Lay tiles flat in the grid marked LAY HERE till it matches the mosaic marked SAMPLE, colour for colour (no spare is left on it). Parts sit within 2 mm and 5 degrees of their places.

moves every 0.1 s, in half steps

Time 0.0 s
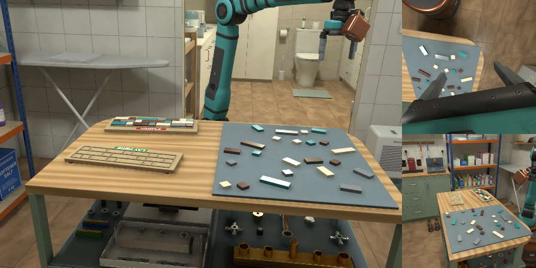C521 R620553574500600500597500525110

R496498501500500500460
R486504502500500500460
R469516501500500500460
R441534499500498500460
R413554495500496500500
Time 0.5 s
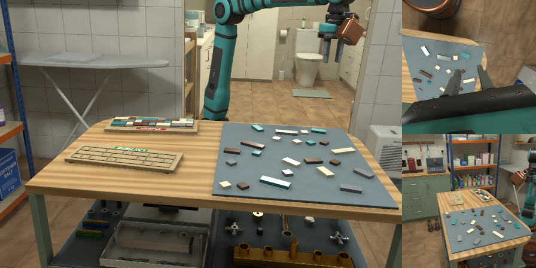C521 R614557574500600500597500526036

R393570493500494500500
R385576493500494500500
R386578495500494500500
R388578495500494500500
R389580494498494501500
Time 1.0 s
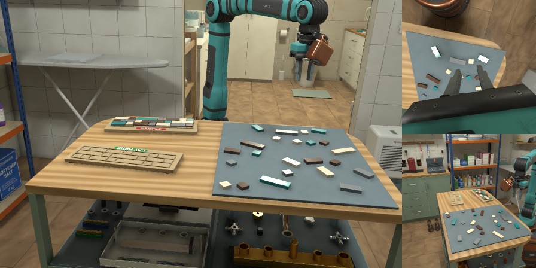C521 R590574572500600501595499530036

R389584494498494501500
R392586495498494501500
R394588495500494500500
R398590496501494502500
R402594494499494502500
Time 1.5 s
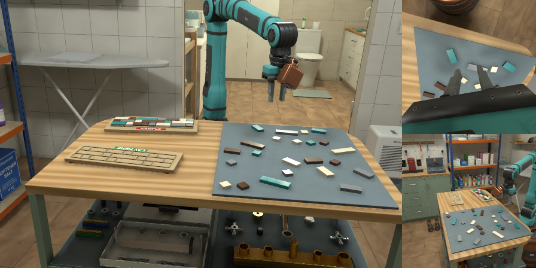C521 R568594571501600501594499534036

R413596495499492502500
R425596496
R445580498500494500500
R465558500
R482532501
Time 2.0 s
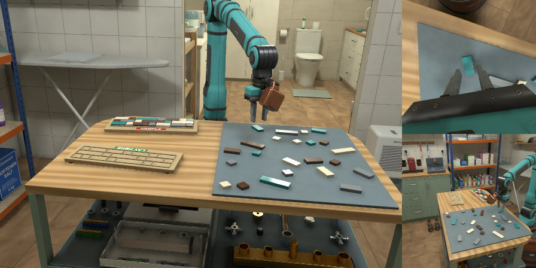C521 R555612570500600501592499538036

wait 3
R501498502
hold
hold
R499496502
hold
hold
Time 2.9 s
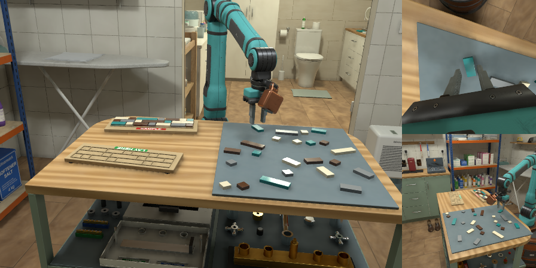C521 R554613570500600500592500538036

R501498502
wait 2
R502512501
R504526499498504501500
R504532499
R502524499
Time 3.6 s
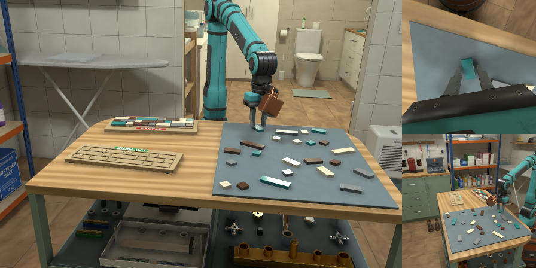C521 R555617570500600500593500537036

R501512502
hold
hold
R499498502500500500464
hold
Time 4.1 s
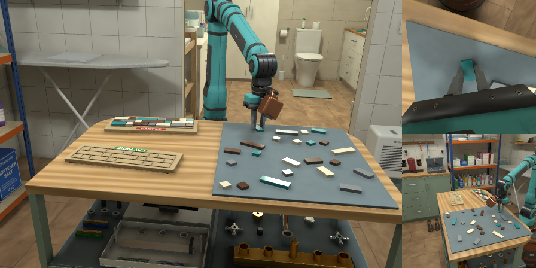C521 R555618570500600500593500537024

hold
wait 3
R498484501500498500500
R493470496500494500500
R473450479500486500500
R450444461500476500500
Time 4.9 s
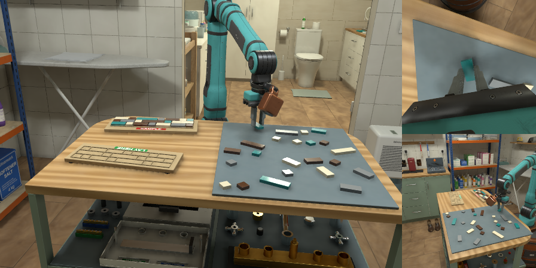C521 R553614569500600500592500540024

R424452435500468500500
R405470422500466500500
R394486413500466500500
R389494411500466500500
R388496409500464500500
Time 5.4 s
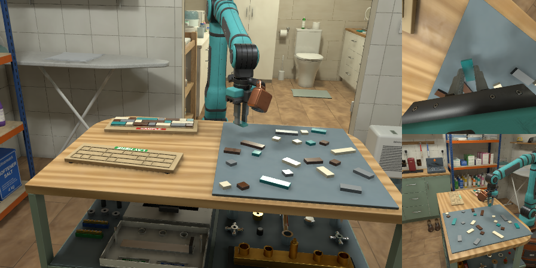C521 R534608553501600500579499561024

R388498409499464502500
R388498409499464502500
R389498411499466502500
R391498410500466500500
R391498410500466500500
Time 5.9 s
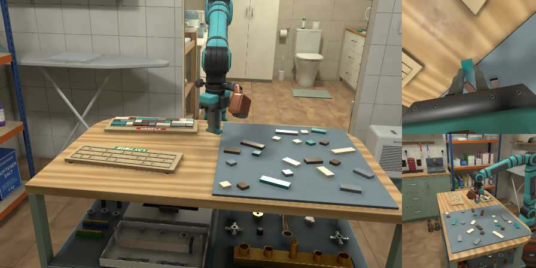C521 R510608533500600500561500580024

R391498410500466500500
R391498410498466501500
R391500410499466502500
R393502411499464502500
R403510421499464502500
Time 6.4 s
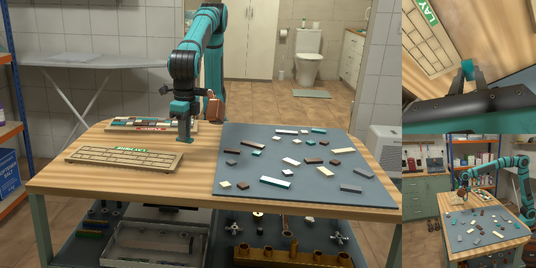C521 R486608513500600500538500593024

R417518433500466500500
R445522456500474500500
R470522476500480500500
R489512493
R498504499
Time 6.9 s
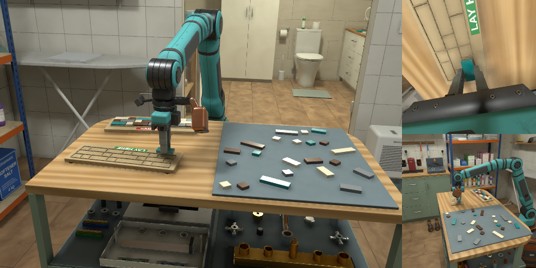C521 R474613503500600500519499598024

hold
hold
hold
hold
R503496503
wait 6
R504498505
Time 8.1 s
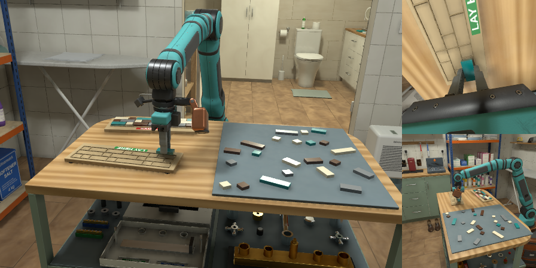C521 R474613503500600500519500598024

R506500506
R506502505
R503506503
R502508501
R501508502
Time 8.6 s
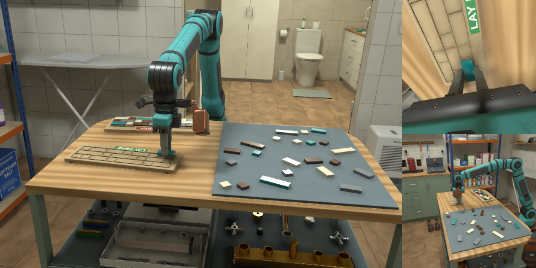C521 R475615503500600500519500598024

R501508502
R501510502
hold
hold
hold
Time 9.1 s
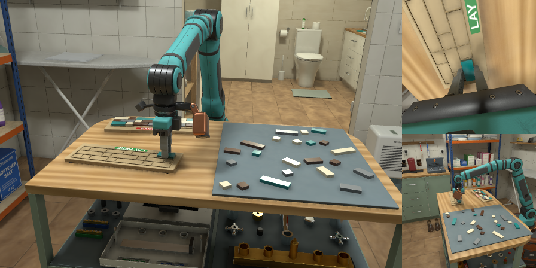C521 R475617503500600500519500598024

R501498504498500501512
hold
hold
hold
R502494501
R504484501500502500500
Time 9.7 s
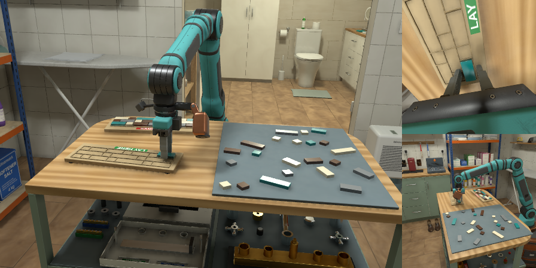C521 R475617504500600500519500598036

R513470500500504500500
R540456500500510500500
R571450499500516500500
R599458497500520500500
R616474496500522500500
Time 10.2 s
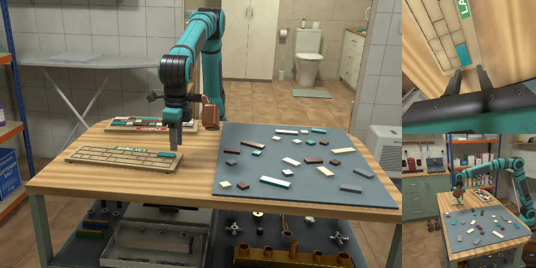C521 R485609503500600500527500596036

R622488496500524500500
R624494496500524500500
R626496495500524500500
R626496495500522500500
R627496497500522500500
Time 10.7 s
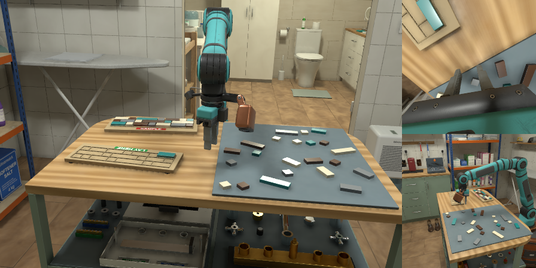C521 R511608501500600500544500590036

R625496497499522498500
R624496496499524498500
R626498495499524498500
R626498495500522500500
R626498495500522500500
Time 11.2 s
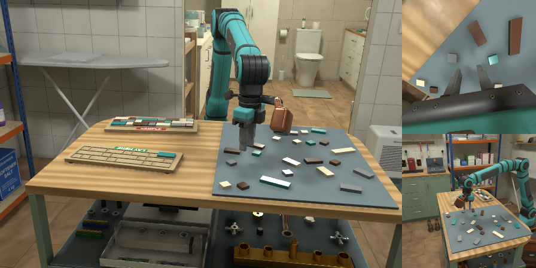C521 R538608500500600500559500581036

R624498496498522501500
R624502496498524499500
R618510495499524498500
R606518497499522498500
R577524497500518500500
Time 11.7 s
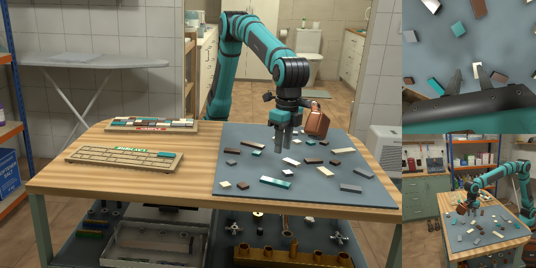C521 R564609498500600500572500569036

R544526501500512500500
R517516501
R504508501499504498500
R501500502
hold
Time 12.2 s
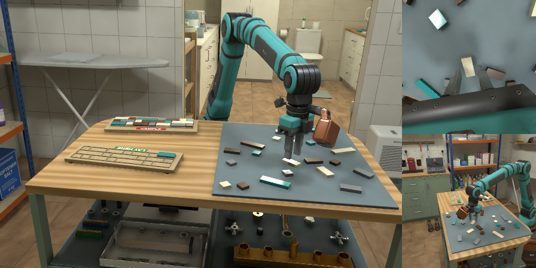C521 R570613498500600500576500565036

hold
hold
hold
R498496501
hold
R498498501
R498498501
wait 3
R501510502
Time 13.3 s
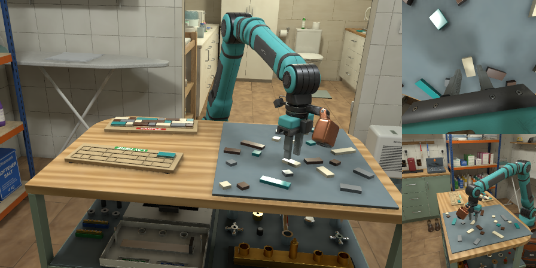C521 R569613498500600500576500565036

R501522502
R501526502
R501520502
R499510502
hold
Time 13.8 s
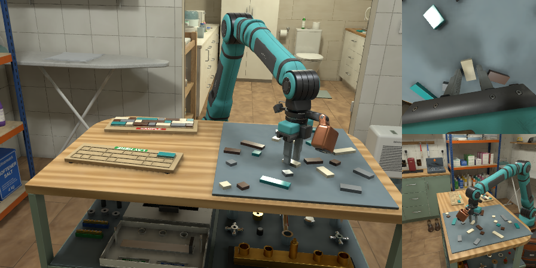C521 R569618498500600500576500565036

hold
R501498502500500500464
hold
hold
hold
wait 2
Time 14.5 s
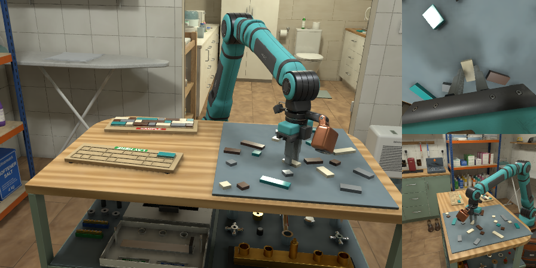C521 R569618498500600500576500565024

R496484501500498500500
R490470501500496500500
R464450498500490500500
R436442497500484500500
R403450492500480500500
